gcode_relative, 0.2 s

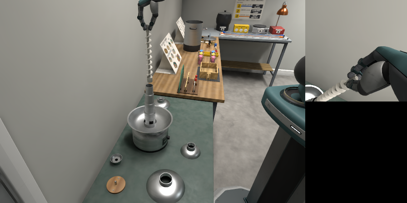R 564 -295 615, 5 -3 -100, 85 -53 5, 3, tips 16 37 124, 24 54 125, 6 56 125. Base. Camera 653 494 785, -11 -83 -55, -99 14 -1

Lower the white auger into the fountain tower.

G91 G1 X-2.5 Y-3.7 Z-7.9 A-0.1 B-0.1 C-0.2 S0.0
